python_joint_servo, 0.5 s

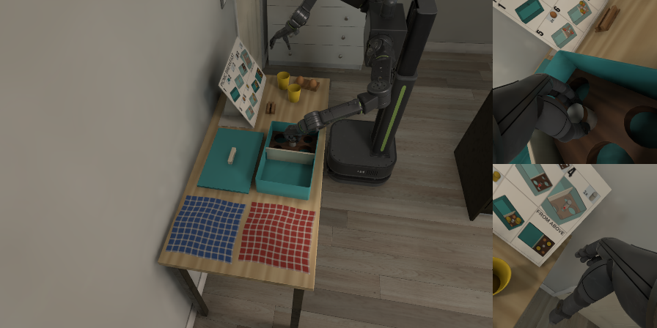R joints 117 7 -110 86 -99 69 -98, 566 58 188, 0 0 -100, 100 0 0, 81, tips 13 -10 103, 18 89 104, 3 90 105, -11 90 102, -24 88 86. L joints 39 93 -50 69 127 -56 -59, 430 615 62, 1 1 -100, -93 38 -1, 25, tips 13 -19 104, 20 -56 105, 5 -58 105, -9 -36 47, -18 -35 43. Torso joints 623. Base. Camera 341 1705 1229, 18 -61 -77, -98 -20 -7
right.servo_j([2.045, 0.122, -1.912, 1.497, -1.726, 1.202, -1.708])
right.gripper.move(0.081)
right.move_thumb(0.013, -0.010, 0.103)
right.move_index(0.018, 0.089, 0.104)
right.move_middle(0.003, 0.090, 0.105)
right.move_ring(-0.011, 0.090, 0.102)
right.move_little(-0.024, 0.088, 0.086)
left.servo_j([0.674, 1.618, -0.876, 1.200, 2.223, -0.974, -1.021])
left.gripper.move(0.025)
left.move_thumb(0.013, -0.019, 0.104)
left.move_index(0.020, -0.056, 0.105)
left.move_middle(0.005, -0.058, 0.105)
left.move_ring(-0.009, -0.036, 0.047)
left.move_little(-0.018, -0.035, 0.043)
torso.move(0.623)
base.move(0.000, 0.000, 0.000)

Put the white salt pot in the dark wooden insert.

left.servo_j([0.671, 1.619, -0.879, 1.204, 2.225, -0.967, -1.023])
left.gripper.move(0.011)
left.move_thumb(0.013, -0.022, 0.104)
left.move_index(0.020, -0.054, 0.105)
left.move_middle(0.005, -0.055, 0.105)
